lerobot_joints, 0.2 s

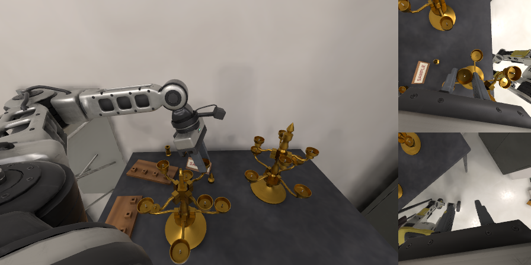R joints 146 77 -116 125 111 -97 28, 333 -299 369, 19 7 -98, 34 -94 0, 47. L joints 80 83 -74 128 99 -76 -18, 355 266 245, 16 -30 -94, -89 -47 0, 35. Torso joints 464. Base. Head 42 33. Camera 106 60 557, 62 56 -54, 67 -74 0
{"right_j1.pos": 146.3, "right_j2.pos": 77.4, "right_j3.pos": -116.1, "right_j4.pos": 125.4, "right_j5.pos": 111.1, "right_j6.pos": -96.7, "right_j7.pos": 28.1, "right_grip.pos": 43, "left_j1.pos": 79.6, "left_j2.pos": 83.4, "left_j3.pos": -73.7, "left_j4.pos": 128.0, "left_j5.pos": 98.8, "left_j6.pos": -76.2, "left_j7.pos": -18.2, "left_grip.pos": 31, "t1.pos": 463.7, "forward.pos": 0.0, "left.pos": 0.0, "turn_left.pos": 0.0, "pan.pos": 42.0, "tilt.pos": 32.8}

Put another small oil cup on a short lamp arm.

{"right_j1.pos": 146.3, "right_j2.pos": 77.3, "right_j3.pos": -116.1, "right_j4.pos": 125.4, "right_j5.pos": 111.1, "right_j6.pos": -96.7, "right_j7.pos": 28.1, "right_grip.pos": 43, "left_j1.pos": 78.9, "left_j2.pos": 83.5, "left_j3.pos": -74.1, "left_j4.pos": 128.1, "left_j5.pos": 98.0, "left_j6.pos": -75.5, "left_j7.pos": -18.1, "left_grip.pos": 22, "t1.pos": 463.7, "forward.pos": 0.0, "left.pos": 0.0, "turn_left.pos": 0.0, "pan.pos": 42.0, "tilt.pos": 32.8}
